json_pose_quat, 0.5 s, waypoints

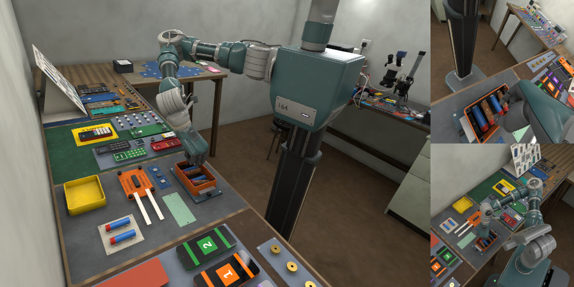R 316 -192 87, -4 -21 -98, -28 94 -19, 11, tips 15 28 125, 15 65 126, 6 44 75, -10 40 66, -21 39 59. Base. Camera 792 326 591, -64 -57 -52, -70 71 8
{"arm": {"position": [0.316, -0.192, 0.087], "rotation": [0.033, 0.139, -0.985, 0.100], "gripper": 0.011, "thumb": [0.015, 0.028, 0.125], "index": [0.015, 0.065, 0.126], "middle": [0.006, 0.044, 0.075], "ring": [-0.010, 0.040, 0.066], "little": [-0.021, 0.039, 0.059]}, "base": [0.000, 0.000, 0.000]}

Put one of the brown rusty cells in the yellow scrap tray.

{"arm": {"position": [0.320, -0.205, 0.078], "rotation": [0.133, -0.109, -0.957, 0.235], "gripper": 0.012, "thumb": [0.016, 0.028, 0.125], "middle": [0.006, 0.044, 0.074], "ring": [-0.010, 0.040, 0.067], "little": [-0.021, 0.039, 0.060]}}
